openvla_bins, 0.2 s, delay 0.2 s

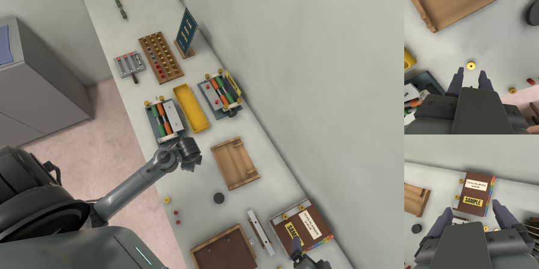R 338 372 606, 38 -10 92, 75 62 -24, 94. L -47 127 844, 0 36 93, -20 91 -35, 37. Base. Head 42 69. Camera 902, 0 -36 -93

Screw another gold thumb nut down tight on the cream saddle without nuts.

128 128 128 128 128 128 255 128 128 129 128 100 55 101 128 128 128 128 128
